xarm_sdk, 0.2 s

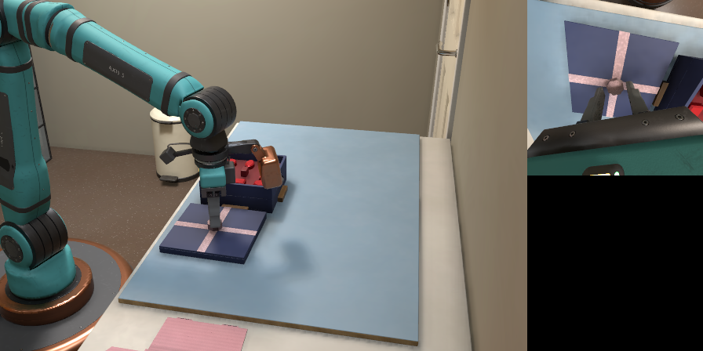R 652 -98 59, 0 0 -100, -48 88 0, 39. Base. Camera 1129 -1039 695, -32 83 -46, 93 36 -1
arm.set_servo_cartesian([652.1, -98.0, 59.1, -180.0, -0.1, -151.3])
arm.set_gripper_position(301)
base.move(0.0, 0.0, 0.0)

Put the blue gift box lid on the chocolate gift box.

arm.set_servo_cartesian([651.7, -97.7, 47.8, -180.0, -0.2, -151.3])
base.move(0.1, -0.2, 0.0)
